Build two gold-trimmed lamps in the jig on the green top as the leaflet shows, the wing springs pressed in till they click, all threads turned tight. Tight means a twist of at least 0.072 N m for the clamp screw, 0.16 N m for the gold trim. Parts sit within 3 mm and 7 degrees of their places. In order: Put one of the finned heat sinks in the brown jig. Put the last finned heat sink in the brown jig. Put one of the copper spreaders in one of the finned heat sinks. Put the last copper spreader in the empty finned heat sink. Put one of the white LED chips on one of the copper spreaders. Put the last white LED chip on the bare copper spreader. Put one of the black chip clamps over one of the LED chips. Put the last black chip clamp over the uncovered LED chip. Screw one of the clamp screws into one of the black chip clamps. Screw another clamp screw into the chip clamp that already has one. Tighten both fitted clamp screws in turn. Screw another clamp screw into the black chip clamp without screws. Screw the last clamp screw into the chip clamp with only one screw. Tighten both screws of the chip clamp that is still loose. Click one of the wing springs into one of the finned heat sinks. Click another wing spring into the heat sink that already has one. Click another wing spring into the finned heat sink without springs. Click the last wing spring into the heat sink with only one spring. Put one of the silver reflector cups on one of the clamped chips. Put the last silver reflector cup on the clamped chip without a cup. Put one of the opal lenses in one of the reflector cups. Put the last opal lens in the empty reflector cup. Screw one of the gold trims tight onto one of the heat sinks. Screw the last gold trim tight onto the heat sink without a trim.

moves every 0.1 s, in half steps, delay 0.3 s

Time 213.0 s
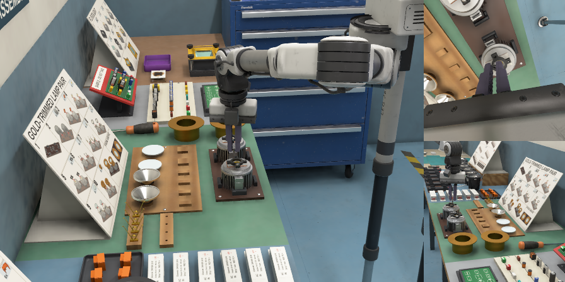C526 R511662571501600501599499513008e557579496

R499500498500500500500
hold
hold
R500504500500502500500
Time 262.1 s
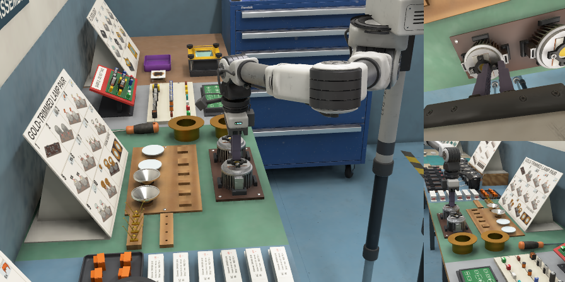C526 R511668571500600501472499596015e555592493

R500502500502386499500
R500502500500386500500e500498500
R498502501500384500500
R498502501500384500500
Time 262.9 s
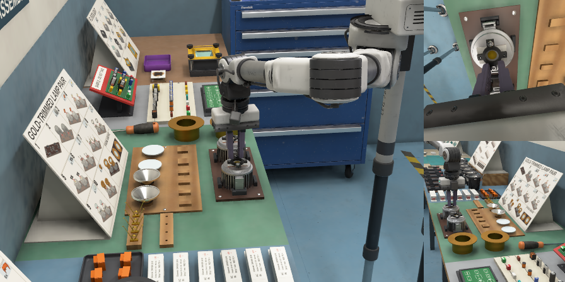C526 R511668571500600500408500461015e554587494

R500502500500384500500
R500502500500386500500
R500502500500386500500
R500502500500384500500e501492502
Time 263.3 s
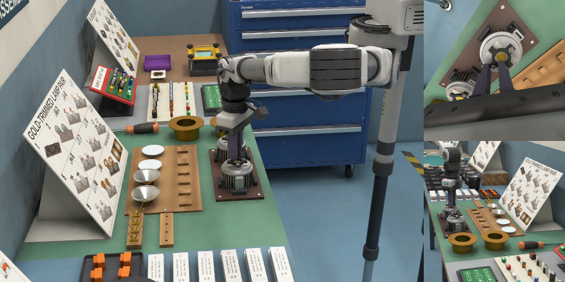C526 R511668571500600500468500405015e554583495

R500502500500384500500e499520494
R500502500500384500500
R499502498500386500500
R500502500500386500500e500488504
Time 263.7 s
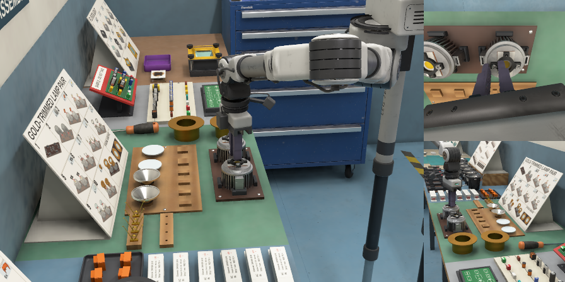C526 R511668571500600500558500418015e554583496

R500502500500392500485
R500502500500430500500
hold
hold
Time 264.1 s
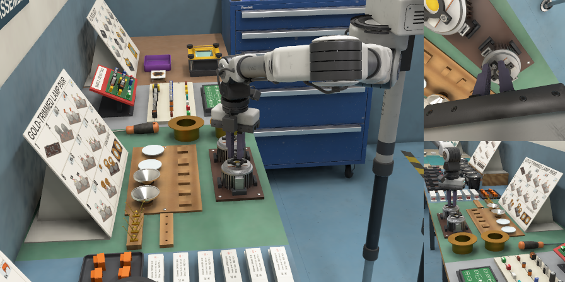C526 R511668571500600500599500486015e555581496

hold
hold
hold
hold
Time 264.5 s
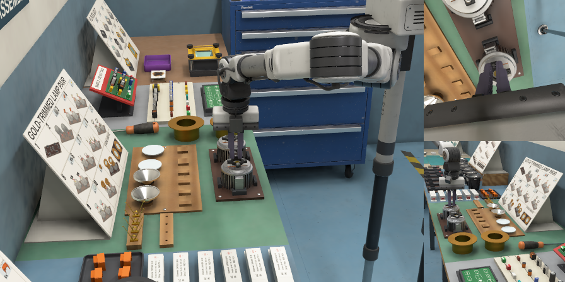C526 R511668571500600500600500498008e555580496

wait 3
R498512501
R498520501500508500500
R498522501500550500500
R498522501502596499500
R500522500502620499500
R500522500502624499500
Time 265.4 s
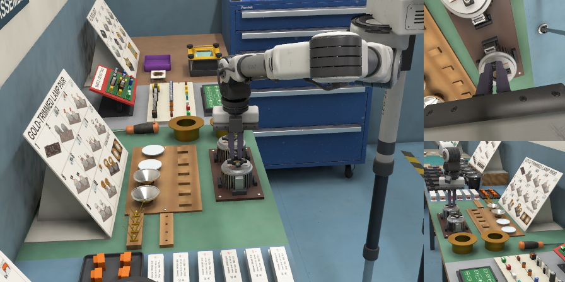C526 R511668571500600500599500485008e554581496

R500522500502626499500
R499522498502626499500
R499522498500626500500
R499522498502626499500
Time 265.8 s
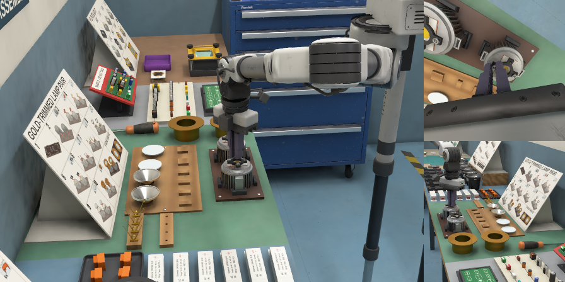C526 R511668572500600500553500415008e554584496

R499522498502626499500e500532491
R497522499500624500500
R497522499502626499500
R497522499502626499500
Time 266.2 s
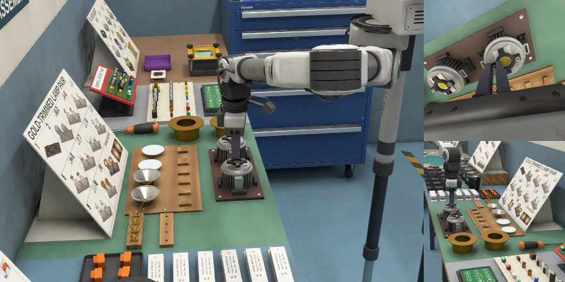C526 R512668572500600500457500410008e554587495

R497522499500626500500
R497522499502626499500
R498520501502626499500
R497522499500626500500
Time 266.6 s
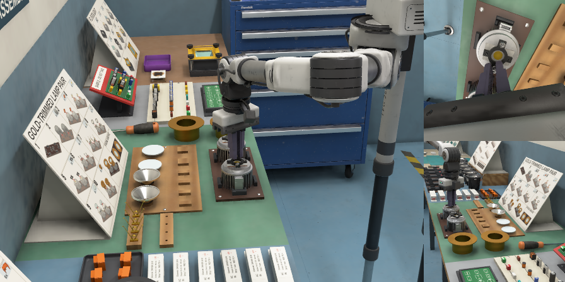C526 R512668571500600500403500476008e554589494

R498520501502628499500
R497522499502626499500
R497522499500626500500
R497522499503626501500
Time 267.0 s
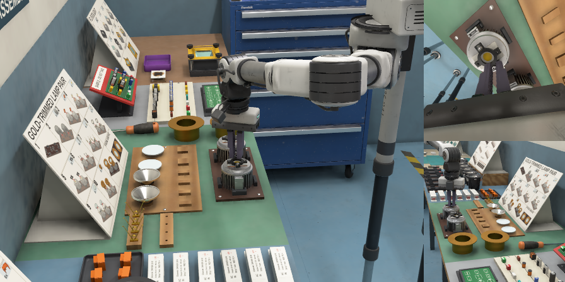C526 R512668572500600500420500560008e554591494

R497520499502626499500e501526493
R497520497500618500500
R495520498500578500500
hold
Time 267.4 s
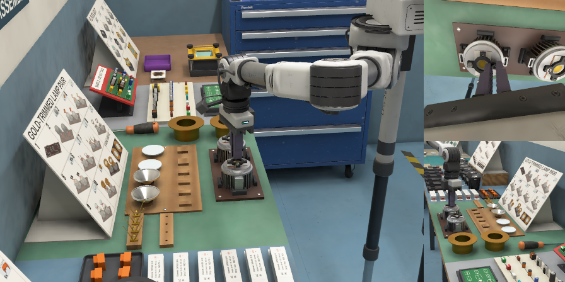C526 R512668572500600500496500600008e554593493

hold
hold
R495522498503542501500
R495522498503580501500
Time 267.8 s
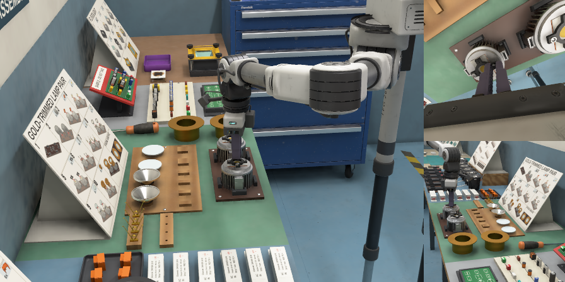C526 R512668571500600500518500598008e554594493

R494520501500598500500
R494522501500594500500
R494520501503562501500
hold
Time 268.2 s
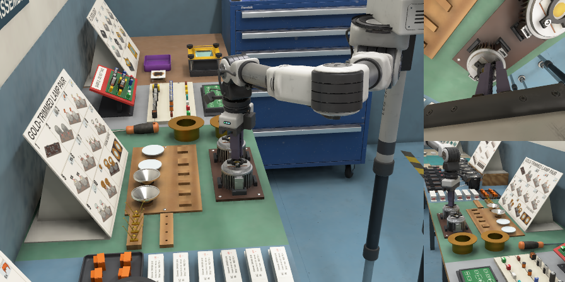C526 R512668571500600500558500581008e554594493

hold
hold
R495512502500504500510
R495504502500504500507
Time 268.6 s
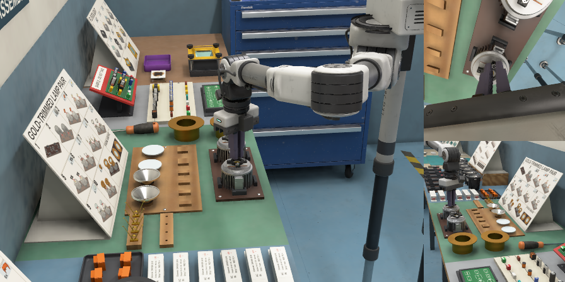C526 R512668571500600500577500564008e555594492

R495502502
hold
R498502501
hold
hold
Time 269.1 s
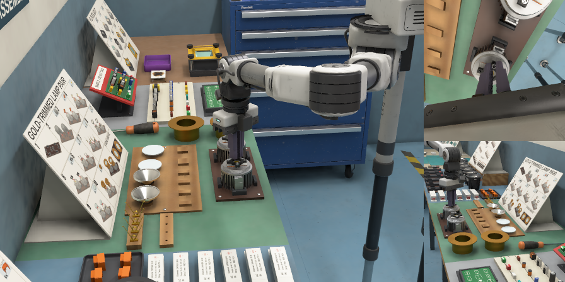C526 R511668571500600500578500563015e554594493

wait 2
R500498500502452499500
R499492498502404499500
R500490496500384500500
R499490494500382500500
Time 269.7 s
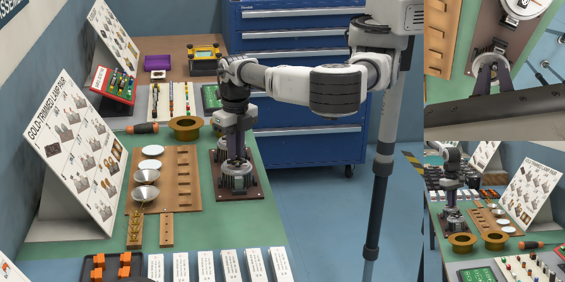C526 R511667571500600501562499579015e555594492

R500494491500382500500
R501498487499382498500
R502500484499382498500
R501500482500382500500
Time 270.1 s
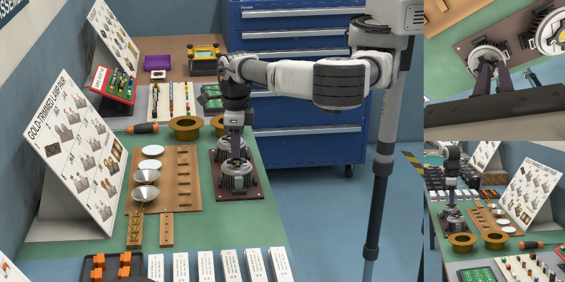C526 R511665570500600500481499598015e556590492

R501502482500382500500
R502502484500382500500
R502500484500384500500
R502500484500384500500
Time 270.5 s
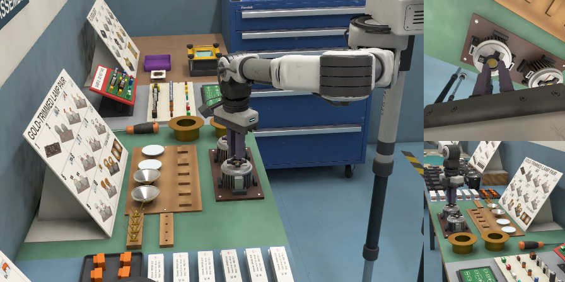C526 R512666566500600500413500549015e560586492

R501500487500382500500e513488499
R501500488500382500500
R501502488500382500500
R500502489500382500500e509516492
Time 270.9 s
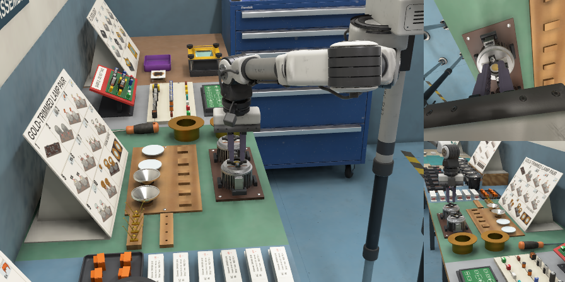C526 R512665563500600500403500477015e563582492

R499504492500382500500e507522490
R500506496500384500500e505504496
R501506497500384500500
R502504499500390500500
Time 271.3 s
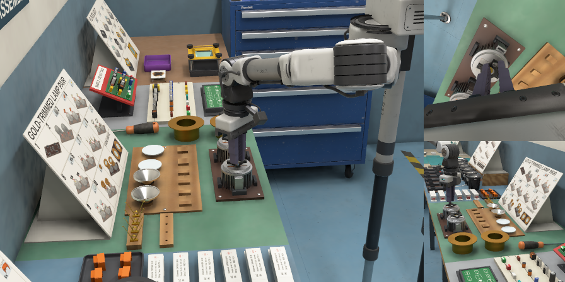C526 R512666561500600501454501411015e565584491

R500506500500430500500
R500508500500474500485
hold
hold
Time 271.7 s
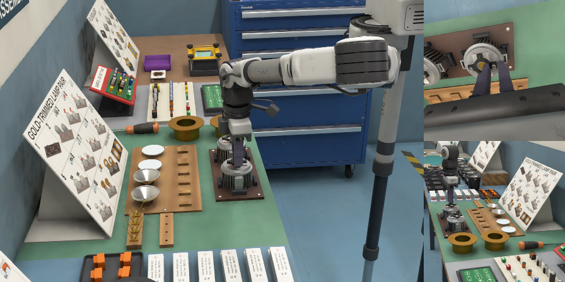C526 R512667561500600501525501403015e565581492

R500502500
hold
hold
hold
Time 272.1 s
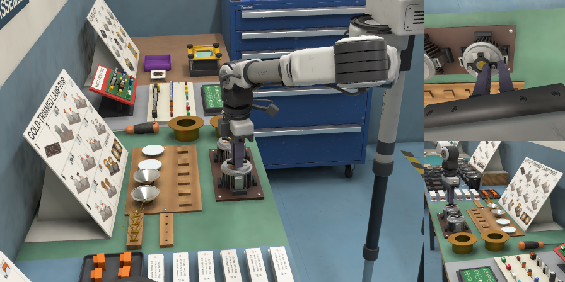C526 R512668561500600501525501403008e565581492

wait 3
R500504500
R500512500
R500520500499508498500
R500522500499548498500
R500522500500592500500
R500522500500616500500
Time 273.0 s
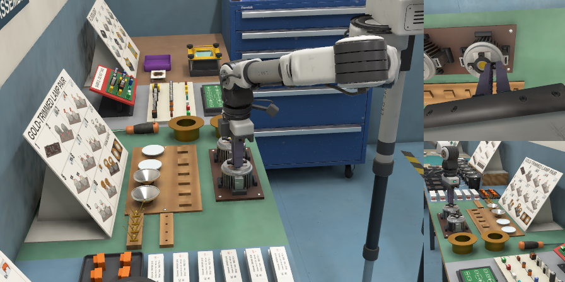C526 R512668561499600501525501403008e564581492

R500522500500622500500
R500522500500622500500
R500522500500622500500
R499522498500624500500
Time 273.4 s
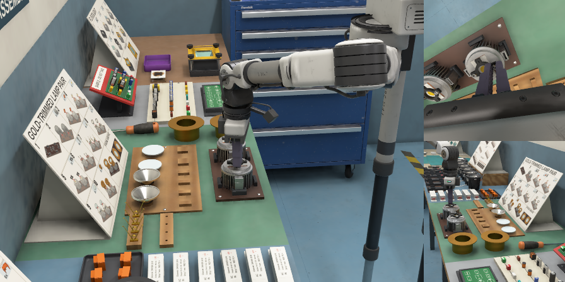C526 R512668561499600500452500412008e564583491

R501522497500624500500
R501522497500622500500
R498522496500622500500
R498522496500622500500e498528495
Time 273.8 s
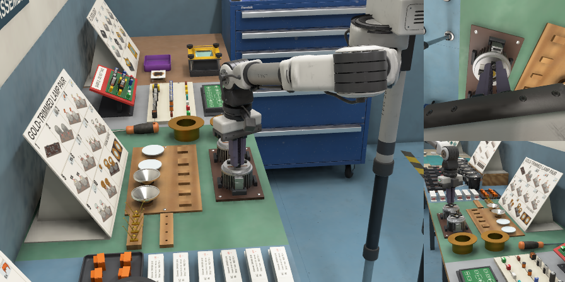C526 R512668561499600500405500470008e564586490

R498522496500622500500e498528495
R496522495500622500500e499524494
R496522495500624500500
R494522496501624502500
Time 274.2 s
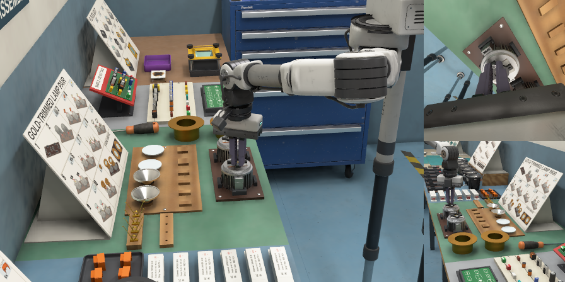C526 R513668561500600501415500553008e564589489

R492522497501614502500
R495522498500574500500
R496522500500530500500
hold
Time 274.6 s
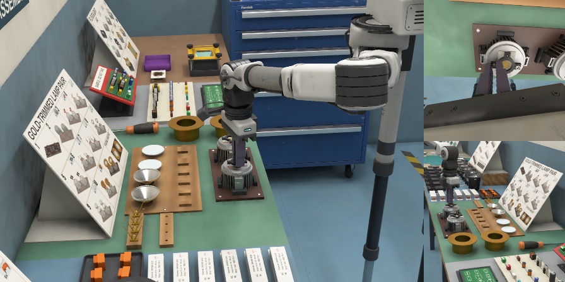C526 R513668561500600501496499600008e565591489

hold
R496522500500540500500
R496522500500578500500
R496522500500596500500
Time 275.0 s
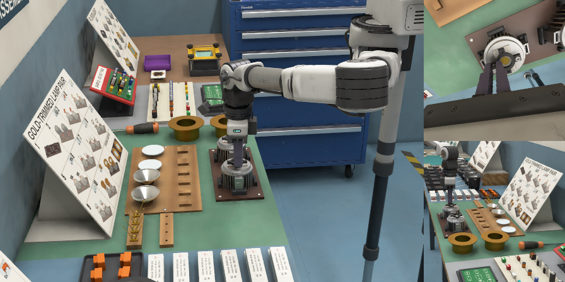C526 R513668561500600501508499600008e565591489

R496522502500592500500
R496522502500560500500
hold
hold
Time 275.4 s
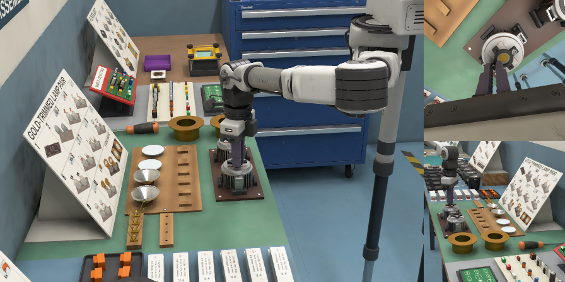C526 R512668561500600500556500583008e565592489

hold
R498512501502502499510
R498504501500502500507
R498502501
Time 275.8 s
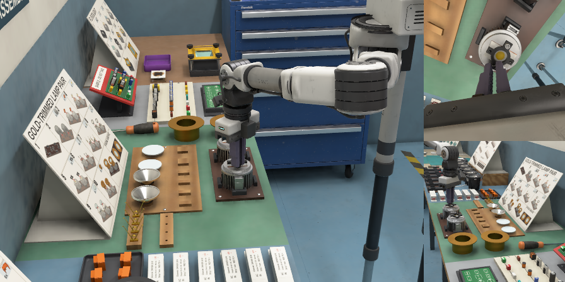C526 R512668561500600500570500571008e565592489

R498502501501502502500
R498502501
hold
hold
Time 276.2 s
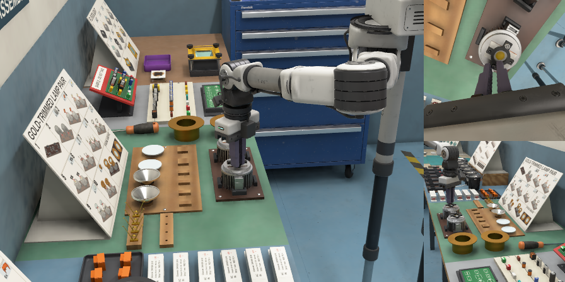C526 R512668561500600500571500571015e565592489

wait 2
R500496500500456500500
R499490503500410500500
R500490509500392500500
R498492516500390500500
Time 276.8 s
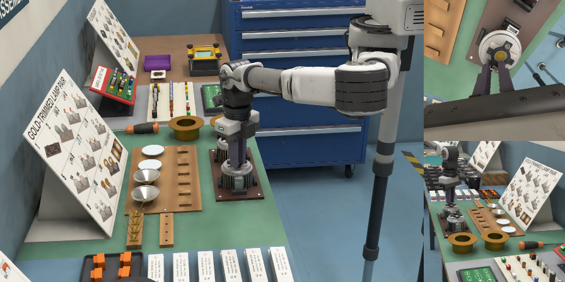C526 R512667561500600501554500584015e565592488

R498496520501390497500
R497500523501390497500
R498502525500390500500
R500502524500390500500
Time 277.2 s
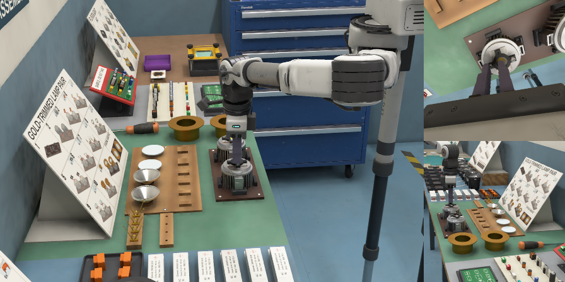C526 R512665564500600501487499599015e562587490

R500500520500390500500
R499500518500390500500
R498502516500390500500
R499504512500390500500
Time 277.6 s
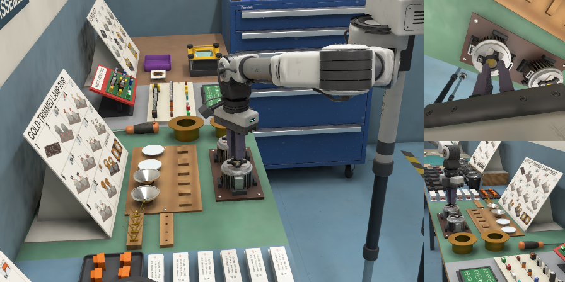C526 R511666569500600501420500560015e558584494

R499506507500388500500e490510502
R500506504500396500500e494530492
R501508502500434500500
R500510500500476500485
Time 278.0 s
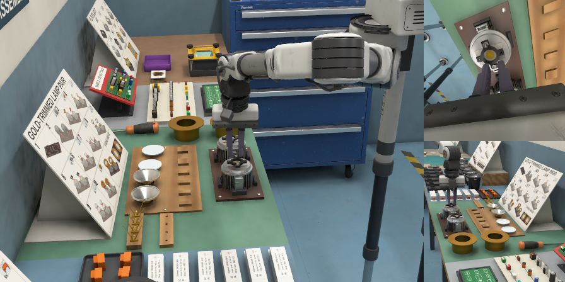C526 R511666571500600500401500483015e555581496

hold
hold
hold
hold
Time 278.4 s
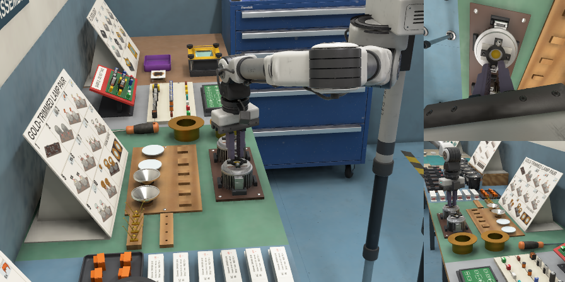C526 R511668571500600500410500456015e554584495

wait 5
R500504500
R500512500
R500520500500508500500
R500522500500546500500
R500522500500588500500
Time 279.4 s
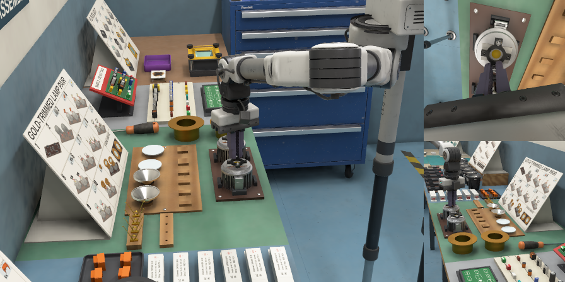C526 R511668572500600501410500456008e554585495

R499522498502612499500
R499522498502618499500
R499522498500618500500
R497522499500618500500
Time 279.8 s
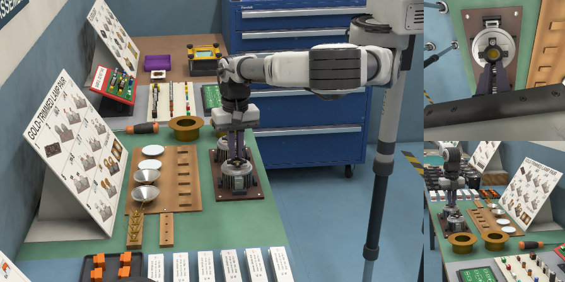C526 R511668572500600500400500495008e554586495

R497522497502618499500
R497522497502618499500
R495522498501618502500
R496522500500610500500
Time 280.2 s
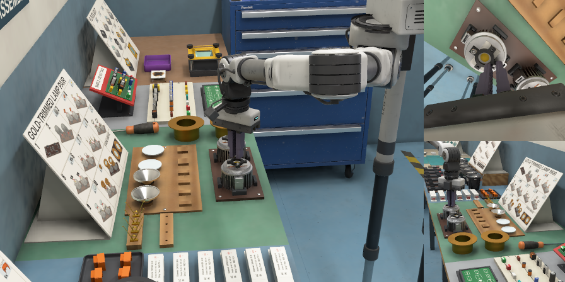C526 R512668572500600500430500571008e554588494

R496522500502572499500
R496522500503530501500
hold
hold
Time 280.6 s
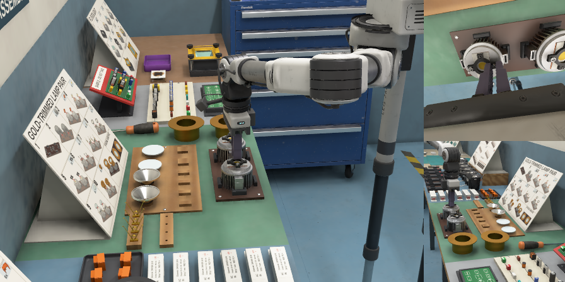C526 R512668571500600500500500600008e554589494

R496522500502540499500e496522500
R496522502500580500500
R495522502501598502500
R495522502502592499500
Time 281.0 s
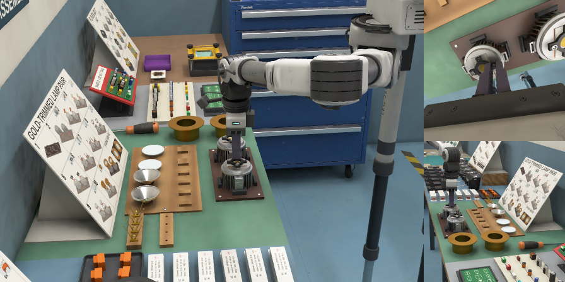C526 R512668571500600500508500600008e554590493

R496522502502560499500
hold
hold
hold
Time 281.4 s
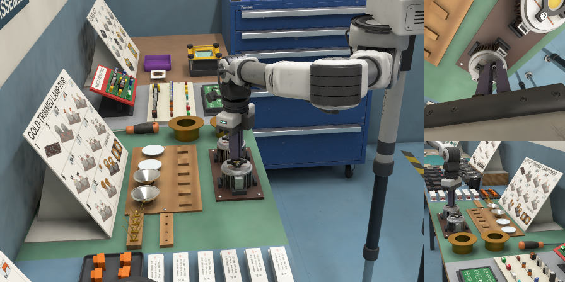C526 R512668571500600500567500574008e554592493

R496512502502502499510
R498504501500502500507
R498502501
hold
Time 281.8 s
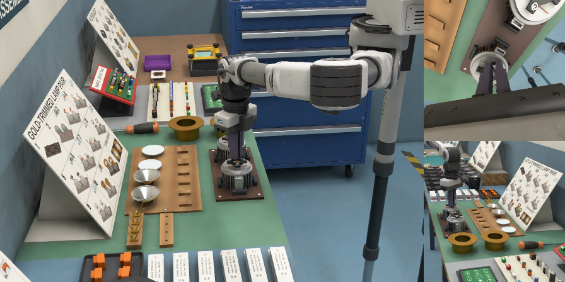C526 R512668571500600500568500573008e554592493

hold
hold
hold
R495478498502490499500
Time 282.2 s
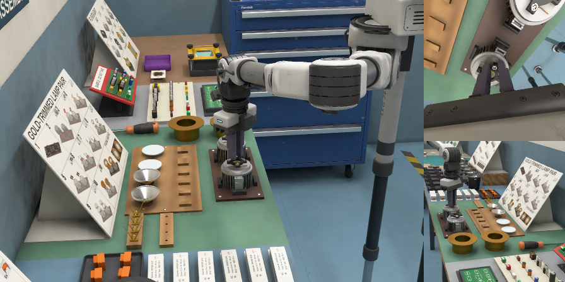C526 R511668571500600500569500573015e554591493

R484458489502478499500
R457462466500472500500
R431480447500472500497
R413496436500472500500
R409506433500472500497
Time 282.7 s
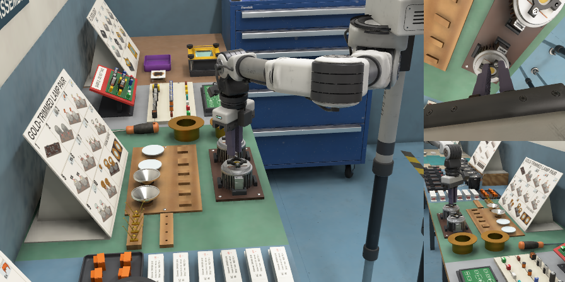C526 R509662570500600501561499579015e556589493

R411512432500472500500
R412516434498472501500
R410518435498472501500
R410520435498472501500
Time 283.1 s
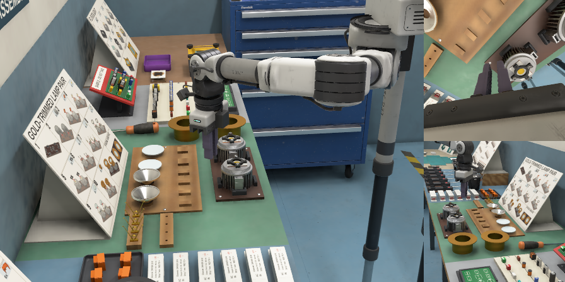C526 R491661556501600501543498590012e555591493

R411522432500472500500
R412524434500472500500
R414526437498472501500
R421526445498472501500
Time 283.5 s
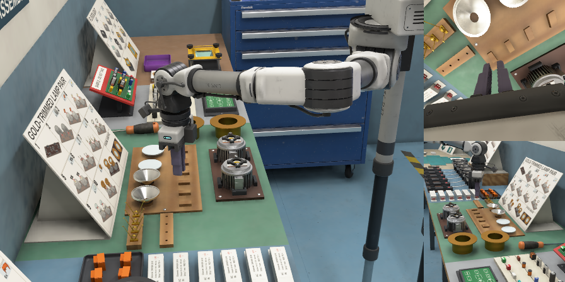C526 R470666540501600501522498598012e548595496

R440524457499472503500
R461520471499474503500
R481512486498484501500
hold
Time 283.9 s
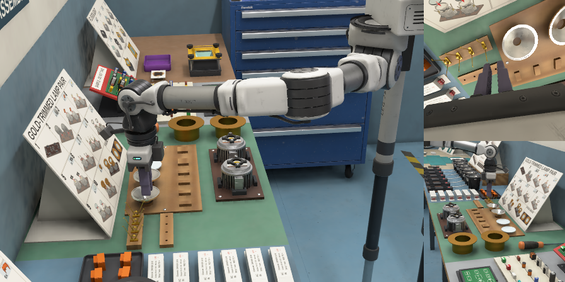C526 R455670530502600502504498600012e540600501

hold
R500500500
hold
hold
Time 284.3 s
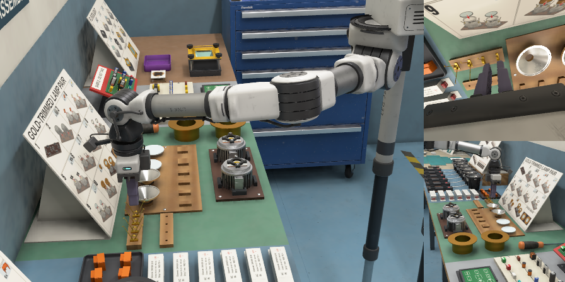C526 R452672527501600501494499600012e538601502

R499506507
R499512513
R499524512
R500532504
R500528500
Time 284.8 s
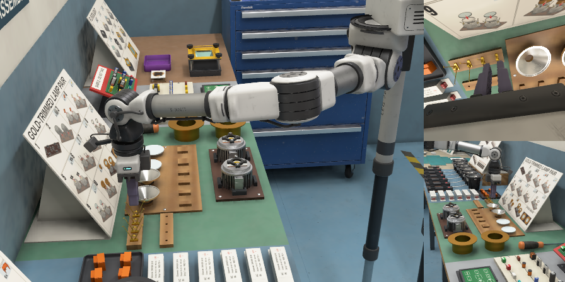C526 R452673528501600501494499600012e538602503

R500518500
R500510500
hold
hold
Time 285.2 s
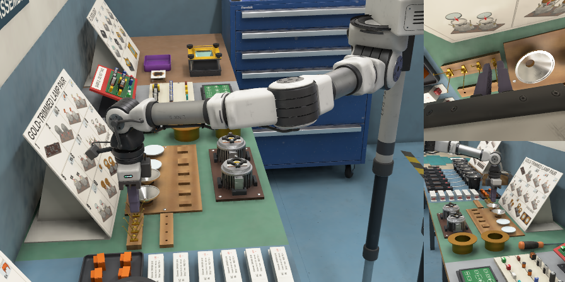C526 R452679529501600501494499600012e537604503

R500500500500500500488
hold
hold
hold
hold
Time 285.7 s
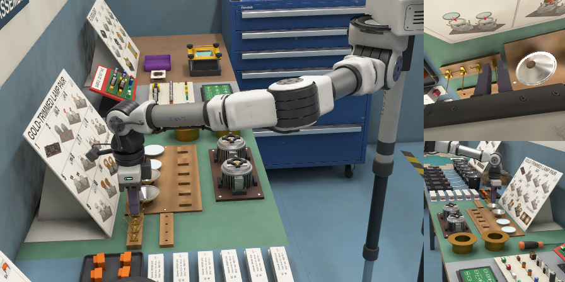C526 R452679529501600501494499600012e537605503

hold
R500486500
R501472502
R507460510
